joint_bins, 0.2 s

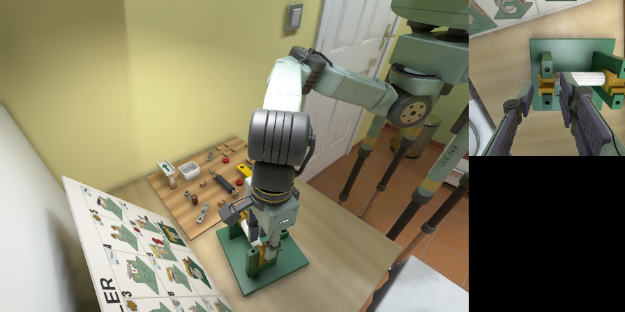R joints 15 110 -93 75 -70 92 53, 772 242 127, 0 0 -100, 12 -99 0, 34. Torso joints 587. Base. Camera 895 455 532, -22 -75 -62, -96 29 -1

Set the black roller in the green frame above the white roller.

139 134 131 131 134 131 143 72 128 128 128 128
